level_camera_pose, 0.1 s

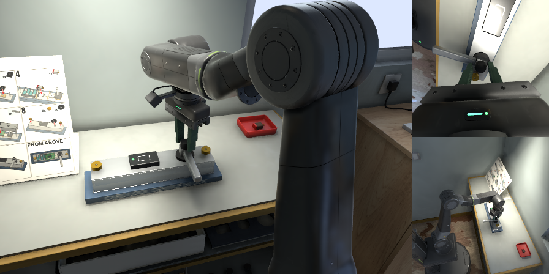R -17 469 639, 0 100 0, -66 0 75, 35. Base. Camera 587, 4 58 82, 100 -7 0
R496617410500600500434500575035 B500500500

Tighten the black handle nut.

R496617410500600500406500534035
